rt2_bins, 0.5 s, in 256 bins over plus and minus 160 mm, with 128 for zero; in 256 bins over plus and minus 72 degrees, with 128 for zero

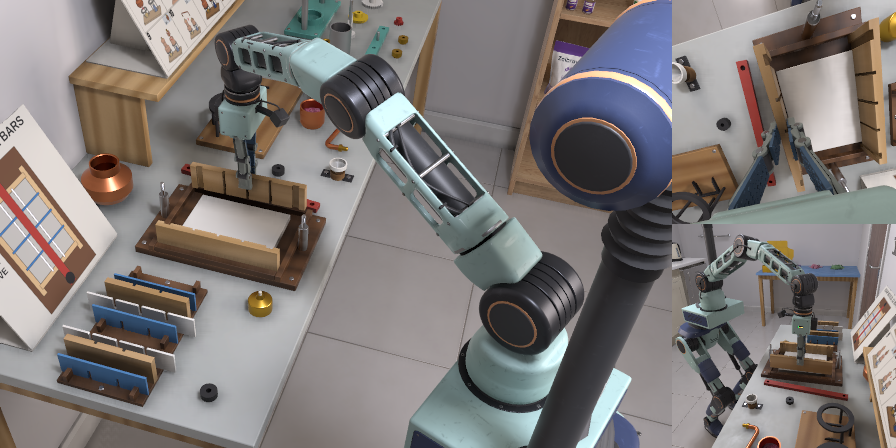R 663 -140 855, -2 -2 -100, -36 93 -1, 14. Base. Camera -145 747 1807, 41 -62 -67, -80 -60 6

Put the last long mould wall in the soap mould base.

0 129 128 123 128 128 128 255 128 128 128
